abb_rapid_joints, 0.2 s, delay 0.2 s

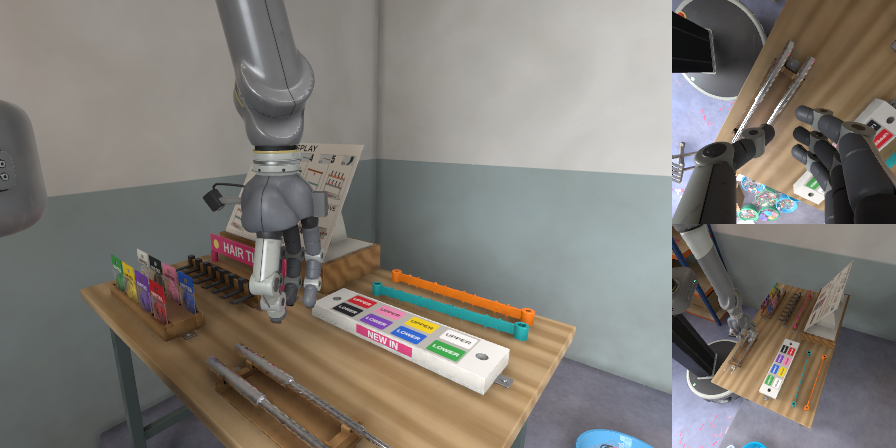R joints 13 35 -10 133 21 16 -52, 405 -143 144, 0 0 -100, 100 4 0, 24, tips 0 -25 176, 30 23 178, 0 23 178, -30 23 178. Torso joints 869. Base. Camera -41 -343 375, 93 26 -25, 26 -96 -1
MoveAbsJ [13.3,34.7,-9.8,133.4,21.4,15.5,-52.4], vmax, fine, tool0;
g_MoveTo 24.2;
Set_thumb [0.0,-24.8,175.9];
Set_index [30.3,22.7,178.0];
Set_middle [0.0,22.7,178.0];
Set_ring [-30.3,22.7,178.0];
Set_torso [868.9];
Set_base [0.0,0.0,0.0];

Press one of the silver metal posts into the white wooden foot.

MoveAbsJ [18.3,37.0,-8.9,133.7,26.7,12.8,-49.1], vmax, fine, tool0;
g_MoveTo 24.4;
Set_thumb [0.0,-24.8,176.6];
Set_index [30.3,22.9,178.5];
Set_middle [0.0,22.9,178.5];
Set_ring [-30.3,22.9,178.5];
